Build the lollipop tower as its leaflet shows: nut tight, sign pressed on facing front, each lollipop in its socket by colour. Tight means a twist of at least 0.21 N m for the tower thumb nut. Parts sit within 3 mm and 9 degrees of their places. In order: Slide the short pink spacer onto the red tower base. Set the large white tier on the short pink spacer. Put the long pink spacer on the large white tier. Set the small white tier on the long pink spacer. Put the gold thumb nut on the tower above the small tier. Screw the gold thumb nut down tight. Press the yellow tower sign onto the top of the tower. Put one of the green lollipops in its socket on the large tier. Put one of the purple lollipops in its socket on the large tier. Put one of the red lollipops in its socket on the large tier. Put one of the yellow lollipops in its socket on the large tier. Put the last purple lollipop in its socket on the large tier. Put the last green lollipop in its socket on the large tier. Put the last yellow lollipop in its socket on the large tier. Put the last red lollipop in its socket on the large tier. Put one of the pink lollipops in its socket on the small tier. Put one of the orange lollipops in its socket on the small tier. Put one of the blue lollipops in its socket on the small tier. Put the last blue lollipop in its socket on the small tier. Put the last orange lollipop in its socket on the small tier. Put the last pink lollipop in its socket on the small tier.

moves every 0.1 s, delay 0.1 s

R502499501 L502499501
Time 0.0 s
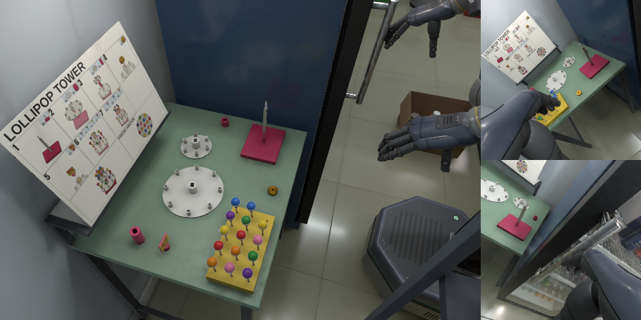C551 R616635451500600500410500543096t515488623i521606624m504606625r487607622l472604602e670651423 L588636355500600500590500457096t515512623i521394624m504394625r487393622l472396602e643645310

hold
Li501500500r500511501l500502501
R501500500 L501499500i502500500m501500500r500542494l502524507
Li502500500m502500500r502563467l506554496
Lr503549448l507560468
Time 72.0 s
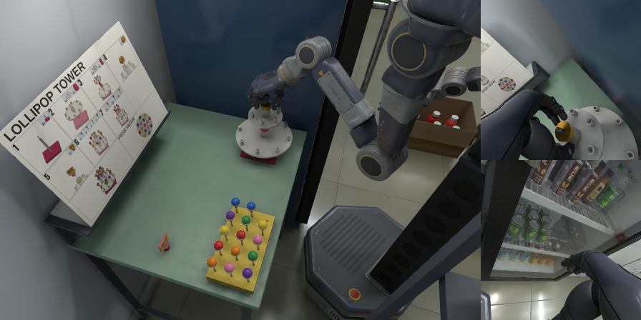C551 R639715470500600500434500575096t515488623i521606624m504606625r487607622l472604602e712626411 L519671437500600500594499467035t515478624i524428626m506428626r490460565l478460558e585661377

L500500500t500495500i500506500m500505500
Li500506500m500505500
L500500500500501500500t500501500i500506500m500505500
Lt500501500i500506500m500505500
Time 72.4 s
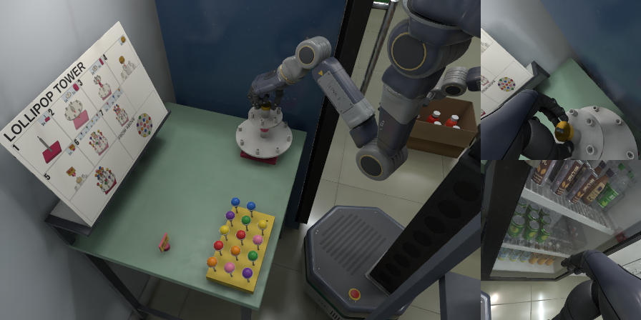C551 R639715470500600500434500575096t515488623i521606624m504606625r487607622l472604602e712626411 L519671437500600499594499467027t515476625i524434626m506434626r490460566l479461559e585661377

Lt500497499i500502499m500501499
L500500500500501500500t501489498i499503498m500503498r500500499l500500499
L501500499500504500500t502482496i499506498m500505497r500500497l500500497
L500499499501509500500t502481495i499508498m500507497l501500497
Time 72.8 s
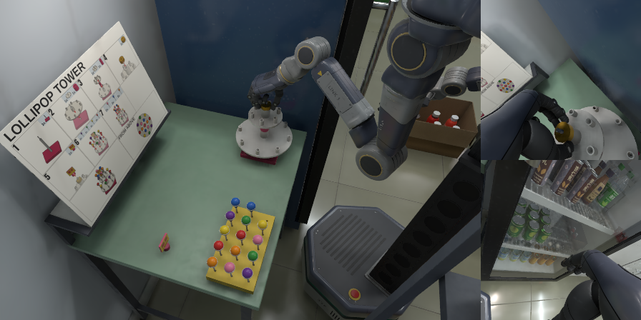C551 R639715470500600500434500575096t515488623i521606624m504606625r487607622l472604602e712626411 L519672437501600499593499464024t515475624i524435625m506435625r490460565l479461558e585661376

L500500500501523500500r500500497
L500500500500536500500r500500497l501499498
L500500501500542500500l500500498
L501500501500544500500r500500497l500500498
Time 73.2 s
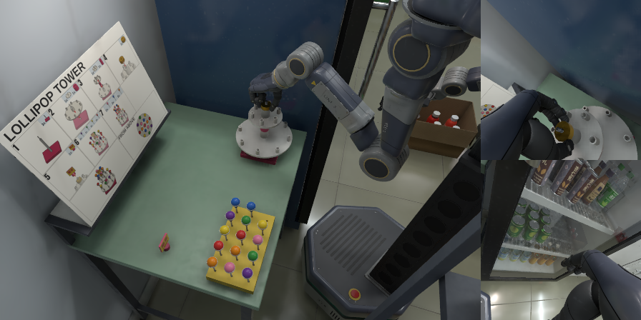C551 R639715470500600500434500575096t515488623i521606624m504606625r487607622l472604602e712626411 L519672437501600499566499425024t516474624i524436625m506435625r490460561l479460555e586661378

L501500501501544500500r500500497l500500498
L501500501501544500500
L501500501500544500500t500483496r500499498l500499498
L502500501500543500500
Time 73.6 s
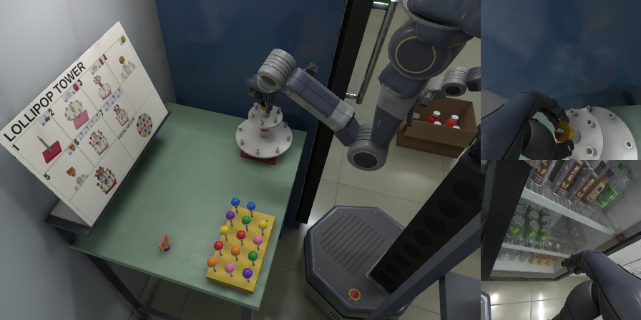C551 R639715470500600500434500575096t515488623i521606624m504606625r487607622l472604602e712626411 L519672437500600500497500400024t515474624i524436625m506435625r490460558l479460552e576661387

L502499500500528500500
L501499500500510500500t501482495i498508498m500507498r499499499l500499499
hold
hold
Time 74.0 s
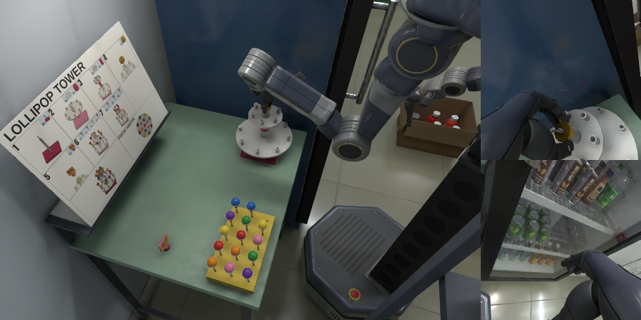C551 R639715470500600500434500575096t515488623i521606624m504606625r487607622l472604602e712626411 L519672437500600500480500402024t515474624i524436626m506435625r490459557l478459551e571660391

L501500501500499500500t501490498i499505499m500504499
L501500501500498500500t500499500i500501500m500501500
L501500500500495500500t500501500i500498500m500499500
L501500500500489500500t500502500i500497500m500497500
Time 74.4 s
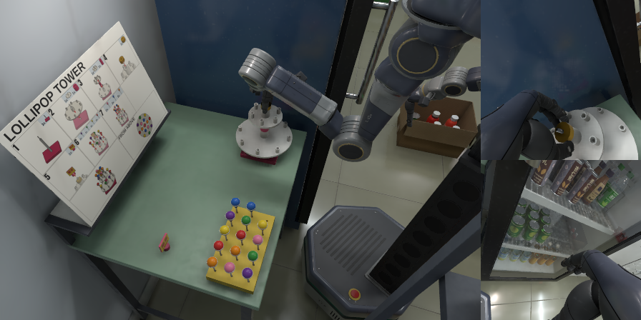C551 R639715470500600500434500575096t515488623i521606624m504606625r487607622l472604602e712626411 L519672437500600500484500401026t515476625i524435626m506435625r490459557l478459551e571660390

L501500500499476500500t500503500i500496500m500496500
L501500499499463500500t500503500i500494500m500495500r500500502l500501501
L500500499500457500500m500496500r500500504l500500503
L500499499500456500500t501500500m500497500r500501503l500501503
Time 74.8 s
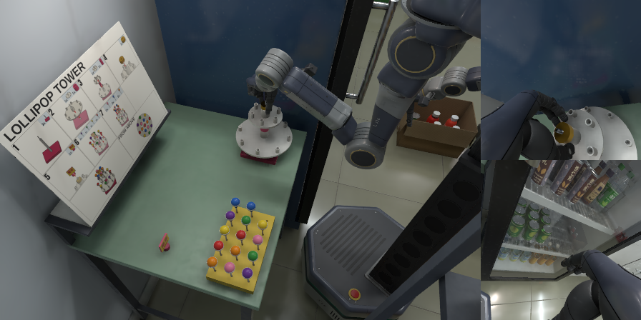C551 R639715470500600500434500575096t515488623i521606624m504606625r487607622l472604602e712626411 L519672437501600499541499409036t515480625i524428626m506429625r490459559l478459553e581661383

L500499499500457501500r500501506l501503504
L500500499500457501500t500499500l501502505
L500500499500456500500r500500504
L500499500500459501500l500499503
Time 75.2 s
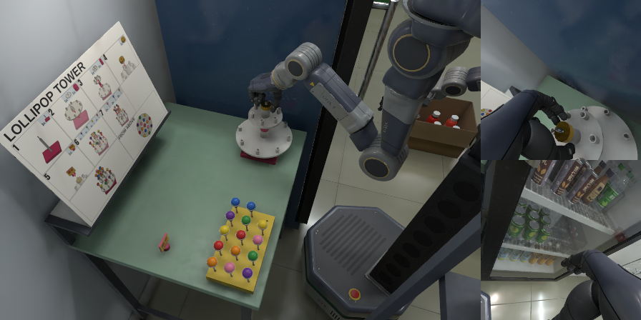C551 R639715470500600500434500575096t515488623i521606624m504606625r487607622l472604602e712626411 L519672437501600499585499447036t515479625i524428626m506428625r490460565l479461558e586661376

L500499500500474501500r500500501
Lr500500501
hold
L500500499
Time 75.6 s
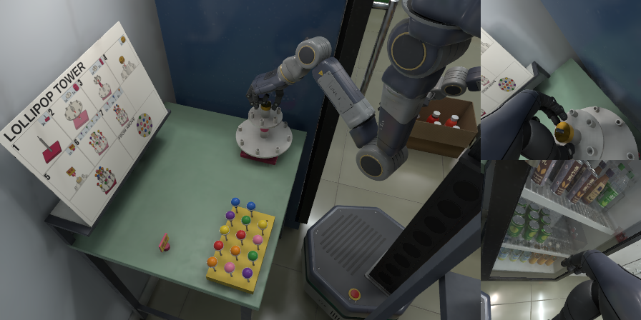C551 R639715470500600500434500575096t515488623i521606624m504606625r487607622l472604602e712626411 L518672437500600500595500467036t515479625i524428626m506428625r490460566l478461560e585661377

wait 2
Lt500494500i500506500m500505500
hold
L500500500500501500500t500494500i500506500m500505500
Lt500500499i500506500m500506500
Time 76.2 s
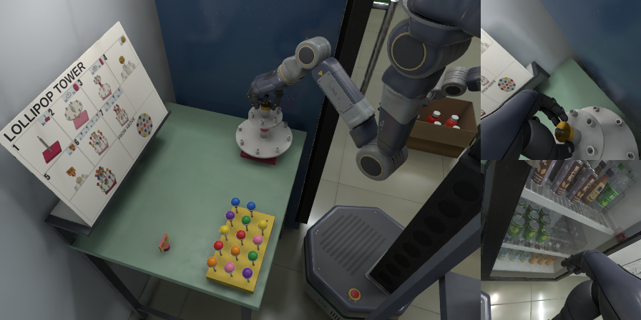C551 R639715470500600500434500575096t515488623i521606624m504606625r487607622l472604602e712626411 L519672437500600499594500467028t515476625i524433626m506432626r490460566l478461560e585661377

Li500506500
L500500499500501500500i500501500m500503500
L501500499500505500500t501490499i499504499m500502499r500500499l501500499
L501500499500511500500t502483497i499506498m500504498r500500497l501500497
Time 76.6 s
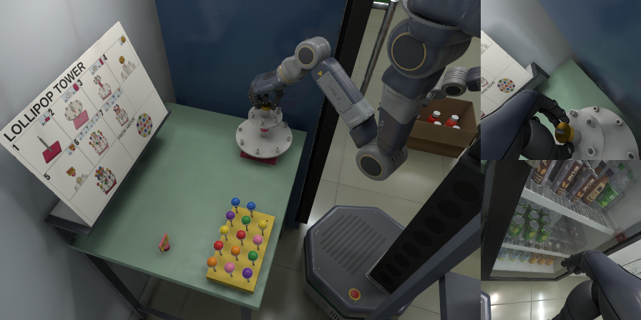C551 R639715470500600500434500575096t515488623i521606624m504606625r487607622l472604602e712626411 L518672437500600499594500465026t515477624i524436626m506436626r490460566l478461560e585661376

L501500500500527499500t502479495i498510497m500507497
L501500500500542499500t501481495m500507497r500500497l501500497
L501500500501550500500i498511496r500500497
L502500501501553500500l500500498
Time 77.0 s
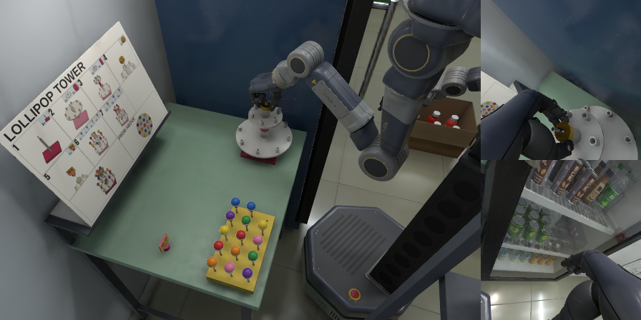C551 R639715470500600500434500575096t515488623i521606624m504606625r487607622l472604602e712626411 L518672437501600499567499426023t515474624i524435626m506436625r490460562l479460556e585661379

L502500501500554500500t501483495r500500497l500500498
L502500500500557500500
L502499500501545500500i499510497r500499497l500499498
L501499500501521500500
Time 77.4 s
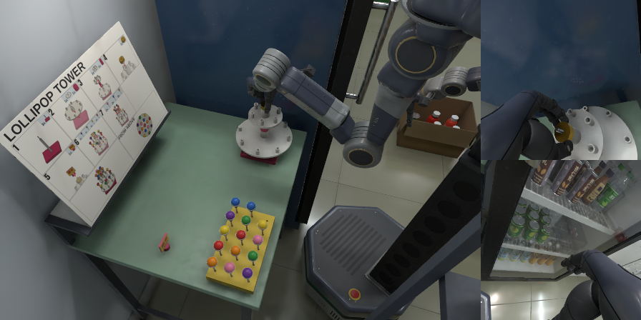C551 R639715470500600500434500575096t515488623i521606624m504606625r487607622l472604602e712626411 L519672437500600499491499400023t514474624i523436626m506436625r490460559l479460554e572660390

hold
L502499500500501500500t502482495r500499499l500499498
hold
hold
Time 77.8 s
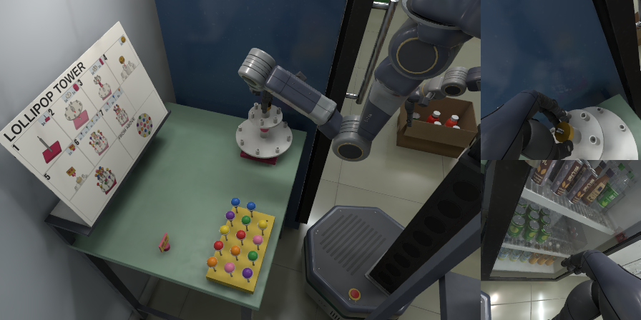C551 R639715470500600500434500575096t515488623i521606624m504606625r487607622l472604602e712626411 L519672437500600500480500402023t514474624i524436626m507436625r490459557l478459552e571660391

L502499500500499500500t501491498i499505499m500504499
L502499500500497500500t499500500i500501500m500500501l500500501
L502499500500494500500t500501500i500499500m500498500
L501500499500488500500t500502500i500497500m500497500
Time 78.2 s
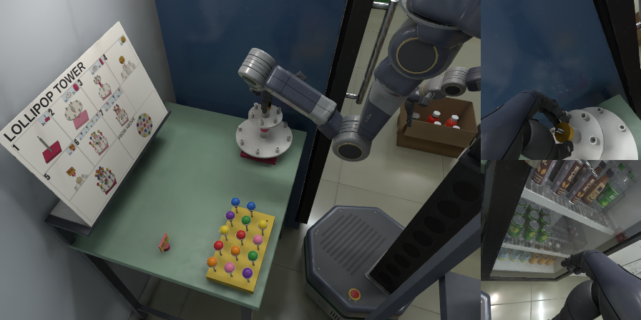C551 R639715470500600500434500575096t515488623i521606624m504606625r487607622l472604602e712626411 L519672437500600500483500401025t514476624i524436626m507436626r490459557l478459552e572660390

L501500499500470500500t501503500i500496500m500496500
L500500499499452500500t501504500i500493500m500494500r500500502l501501502
L500499499500446501500t501503500r500501504l501501504
L500499499500447501500t501500500r500501503l500500503
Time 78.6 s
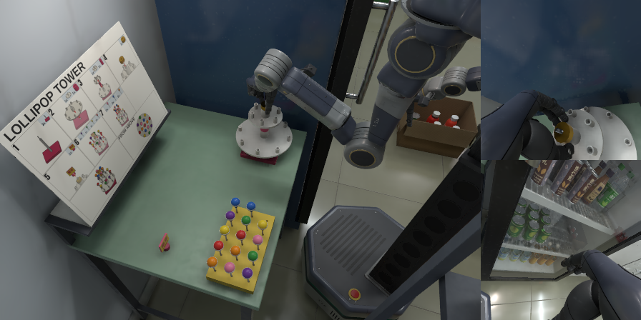C551 R639715470500600500434500575096t515488623i521606624m504606625r487607622l472604602e712626411 L519672437501600499536498407035t514480624i524430626m507430626r490459558l478459553e583661381

L500499499500449501500r500501506l500500503
L499499499500449501500
L499499499500459501500t500499500r500499503l500500502
L499499500500479501500r500500502
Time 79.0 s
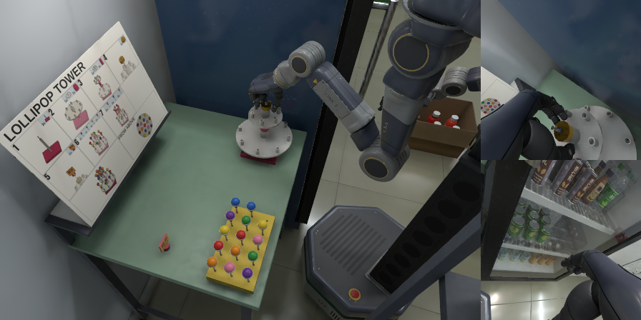C551 R639715470500600500434500575096t515488623i521606624m504606625r487607622l472604602e712626411 L519672437501600500590499457036t515479624i524428626m507428626r490460565l478460557e586661376

Ll500500501
hold
Ll501502502
hold
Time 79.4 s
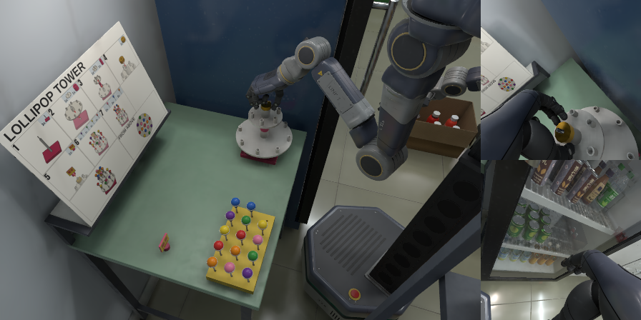C551 R639715470500600500434500575096t515488623i521606624m504606625r487607622l472604602e712626411 L518672437500600500595500467036t515479624i524428626m507428626r490460566l479461559e585661377

Lt500496500i500505500m500504500
Lt500495500i500506500m500506500
L501500499500501500500t500495500i500507500m500506500
Lt501500500i500507500m500506500
Lt500499500i500502500m500501500
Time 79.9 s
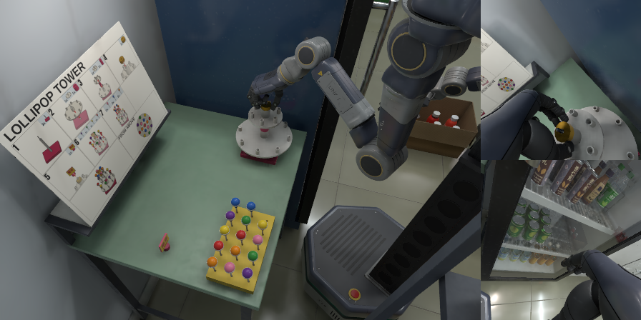C551 R639715470500600500434500575096t515488623i521606624m504606625r487607622l472604602e712626411 L519672437500600500594499467026t515475625i524433626m507434626r490460566l479461560e585661376

L500500500500501500500t500493498i499504498m500503498r500499499l500500499
Lt501486496i498507497m499506497r500500497l500500498
L501499499500504500500t501481495i498509497m499508497l501500497
L501499499500509500500r500500497
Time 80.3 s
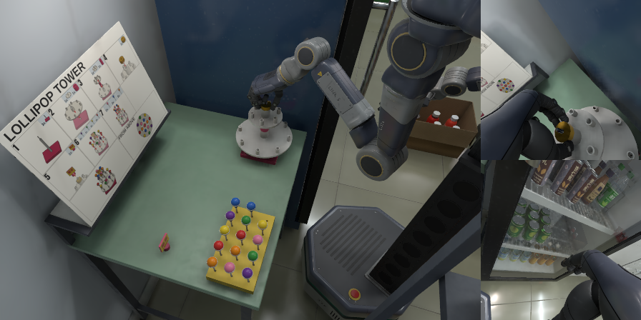C551 R639715470500600500434500575096t515488623i521606624m504606625r487607622l472604602e712626411 L518672437501600500594499465024t515474624i524435625m506435625r490460564l479461558e585661376

L501499500500525500500t501483496r500500497l501499497
L501499500500542500500i499510497r500500497
L501500500501549500500r500500497l500500498
L501500500501552500500r500500497l500500498
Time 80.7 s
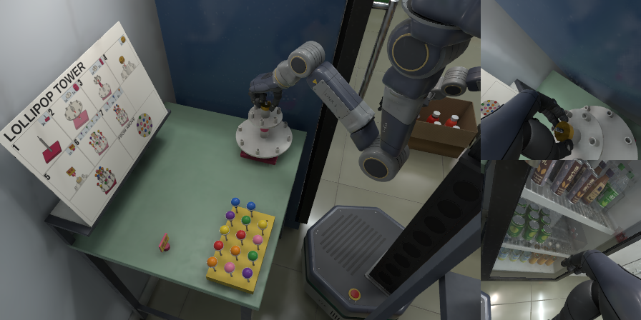C551 R639715470500600500434500575096t515488623i521606624m504606625r487607622l472604602e712626411 L519672437501600499568499427023t515473624i524434625m506436625r491460561l479460555e585661378

L502500500500554500500
L502500501500557500500
L502499500501547499500r499499498l500499498
L501499500501524500500
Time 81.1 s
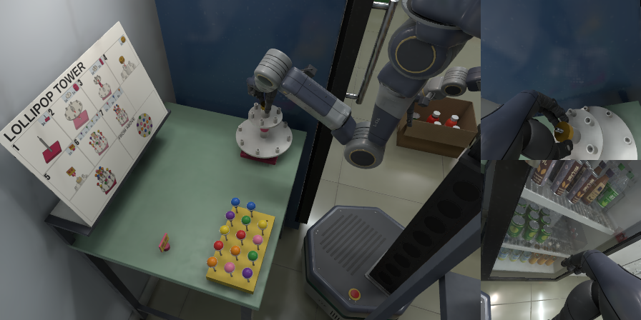C551 R639715470500600500434500575096t515488623i521606624m504606625r487607622l472604602e712626411 L519672437500600499493499400023t514473624i524435625m506436625r491460558l479460553e572660390

hold
Lr500498499l500499499
L502499500500500500500
Lt501491498i499505499m500504499r500499500
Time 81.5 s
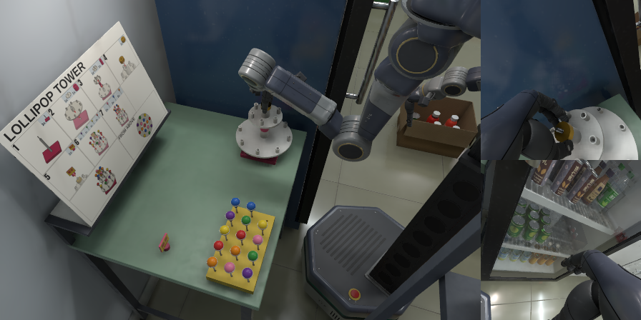C551 R639715470500600500434500575096t515488623i521606624m504606625r487607622l472604602e712626411 L519672437500600500481500402023t514474624i524435625m506436625r490458556l478459551e571660391

L501499500500499500500t500499500i500501500m500501500r500501500l500501501
L502499500500496500500t500501500i500499500m500499500
L502499499500493500500t500502500i500497500m500497500r500501500
L501500499500482500500t501503500i500496500m500496500
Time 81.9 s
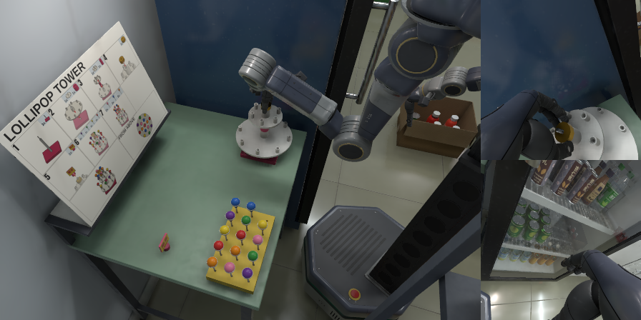C551 R639715470500600500434500575096t515488623i521606624m504606625r487607622l472604602e712626411 L519672437500600500485500401027t514476625i524434625m506435626r490459557l478460552e572660390

L500501499499462500500t501504500i500495500m500494500r500501502l501500501
L500500499499448500500r500500504
L500499499500447501500t500501500r500501503l501501505
L500498499501449501500t500499500i500499500m501499500r500500506l500501504
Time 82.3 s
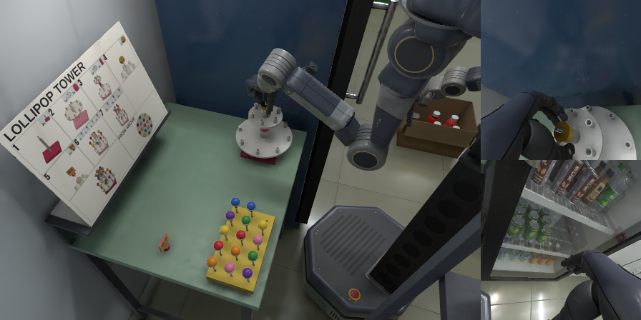C551 R639715470500600500434500575096t515488623i521606624m504606625r487607622l472604602e712626411 L519672437501600499552498414036t515480625i524429625m506428626r490460560l479460554e584661380

L500499499500449501500r500500504
L499500500500450501500r500499503l500500502
L499499500500466501500r500500502
L499499500500487501500r500500502l500500502
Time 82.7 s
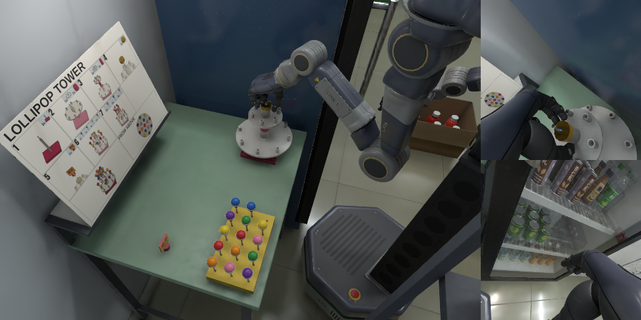C551 R639715470500600500434500575096t515488623i521606624m504606625r487607622l472604602e712626411 L519672437501600500593499462035t515479625i524428625m507428626r490460564l479461557e585661376

Ll500500502
hold
hold
hold
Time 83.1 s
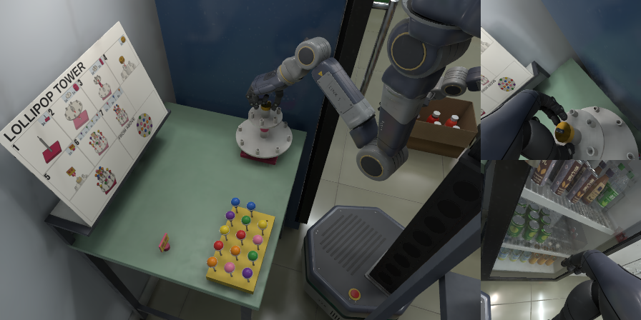C551 R639715470500600500434500575096t515488623i521606624m504606625r487607622l472604602e712626411 L518672437500600500595500467035t515479625i524428625m507428626r490460566l478461559e585661376

L501499500t500494500i500505500m500506500
hold
L501500500500501500500t500494500i500505500m500506500
L500500499t500500499i500505500m500506500
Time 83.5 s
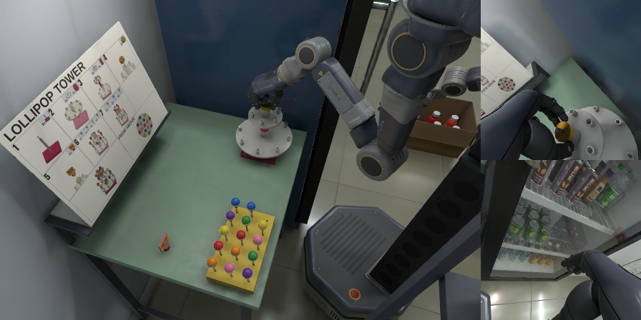C551 R639715470500600500434500575096t515488623i521606624m504606625r487607622l472604602e712626411 L519672437500600500594500467027t515475625i524433625m507433626r490460566l478461559e585661376

L500500499500501500500i500505500m500501500
L500500499500502500500t501493498i499502499m500503498
L501500499500504500500t501486497i499503498m499505497r500500498l501500498
L501499499500510500500t501482496i499505498m499507497r500500497
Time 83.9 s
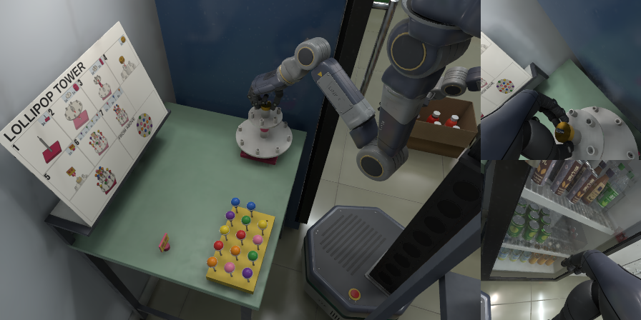C551 R639715470500600500434500575096t515488623i521606624m504606625r487607622l472604602e712626411 L518672437500600500593500463025t515474624i524434625m506434625r490460565l479461559e586661376

L501500500500526500500t501486497m500506498l501500497
L500500500500542500500r500500497
L501500500500550499500t500487497m500507498r500500497l500500498
L501500500500552500500t499486496i499506498m500508497l500500498
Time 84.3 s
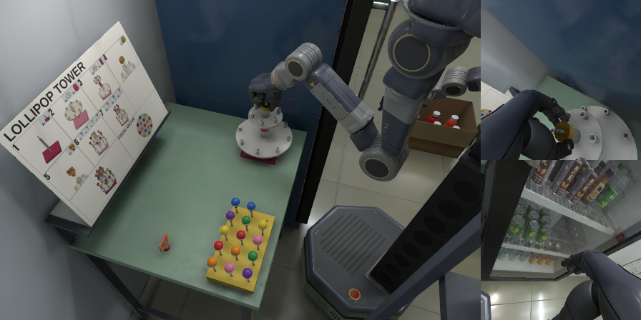C551 R639715470500600500434500575096t515488623i521606624m504606625r487607622l472604602e712626411 L519672437501600499559499420023t516473624i524434625m506434625r491460562l479461556e585661379

L501500501501554500500t499484496i499508498m500509497r500500497l500499498
L502500501501557500500t499483495m500510496l500499498
L502499500501545500500r500499497l500499498
L501499500500522500500i499506499m500509497l500499498
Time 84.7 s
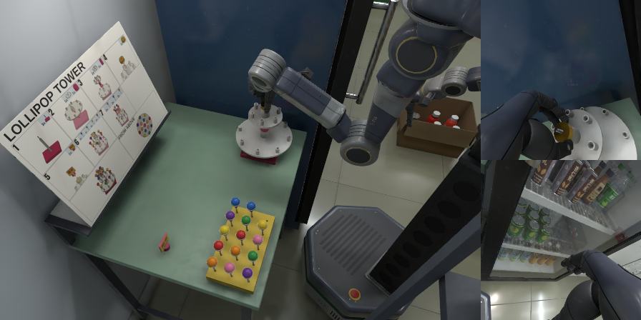C551 R639715470500600500434500575096t515488623i521606624m504606625r487607622l472604602e712626411 L519672437500600500486500401023t515473624i524436625m506434625r491460558l479460553e572660390

hold
L501499500500500500500r499499499l500499499
hold
Lt500491498i499503499m500505498
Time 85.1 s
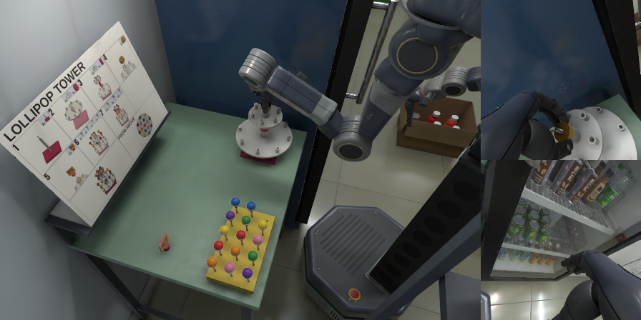C551 R639715470500600500434500575096t515488623i521606624m504606625r487607622l472604602e712626411 L519672437500600500481500402023t515473624i524436625m506434626r490458557l478458552e571660391

L501500501500498500500t501500500i500500499m500501500r501501500l500501500
L501500501500496500500t500501500i500498500m500499500
L501499500500494500500t500502500i500497500m500497500
L501500499500480500500t500502500i500496501m500495500
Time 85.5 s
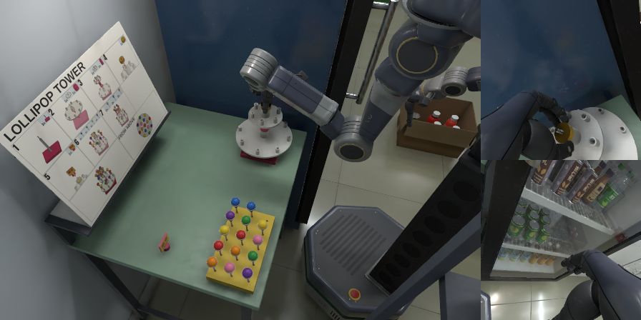C551 R639715470500600500434500575096t515488623i521606624m504606625r487607622l472604602e712626411 L519672437500600500487500401028t515476625i524434625m506433626r491459557l478459552e572660390

L500501499499459500500t500504500i500495500m500495500r500500502l501500502
L500500499499448500500i500496500r499501503l500500503
L501499499500448501500t500501500r499500507l500501503
L500499499500449501500l500501505
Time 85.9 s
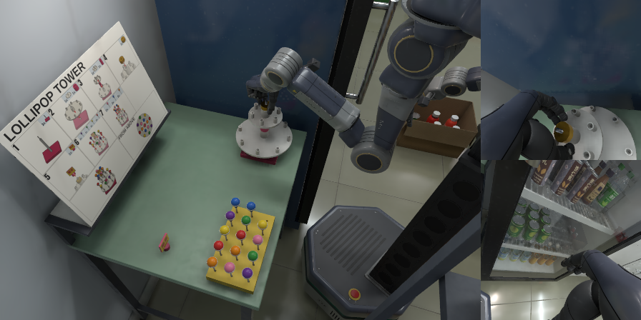C551 R639715470500600500434500575096t515488623i521606624m504606625r487607622l472604602e712626411 L519672437501600499554499416036t515479625i524429625m507428626r490460561l478460554e584661379

L500499499500449501500r500500504
L499499500500452501500r500500502l501501504
L499499500500469501500r500500502l500500502
L500499500500489501500l500500501
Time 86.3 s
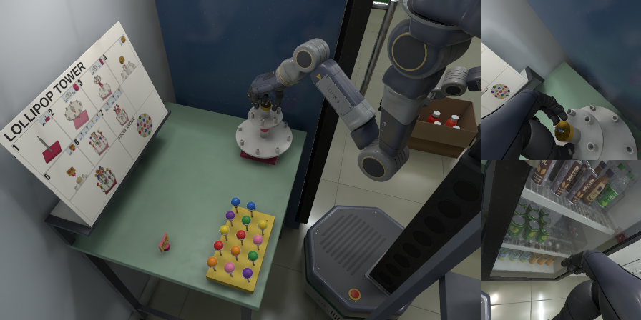C551 R639715470500600500434500575096t515488623i521606624m504606625r487607622l472604602e712626411 L518672437500600500594500467035t515479625i524429625m507428626r490460566l478461559e585661376

hold
L501500499500500500500
hold
Lt500496500i500503500m500504500
L500500500t500494500i500505500m500506500
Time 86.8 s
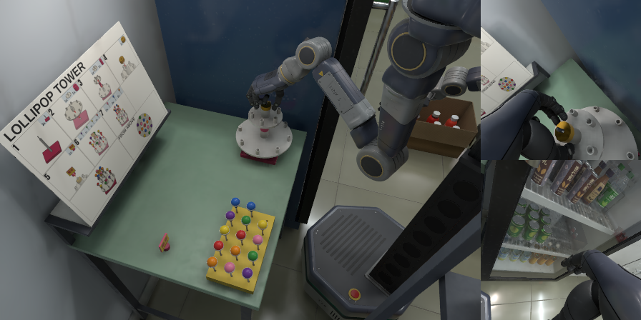C551 R639715470500600500434500575096t515488623i521606624m504606625r487607622l472604602e712626411 L519672437500600500595500467035t515478625i524429625m507428626r490460566l478461559e585661376

L499501500500501500500m500506500
Lt501500500i500505500m500506500
Lt500500499i500505500m500506499
L500500499500501500500i500505500m500501499
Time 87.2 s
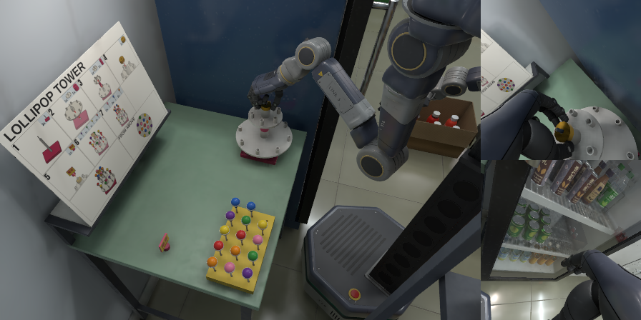C551 R639715470500600500434500575096t515488623i521606624m504606625r487607622l472604602e712626411 L518672437500600500594500467027t515476625i524435625m507435626r490460566l478461559e585661376

Lt500495499i499501500m500502499
L501500499500504500500t501488498i499503499m499505498r500500498l501500499
L501499499500509500500t501485497i499504498m499507498r500500497l501500497
L501500500500525500500i499505498r500500497
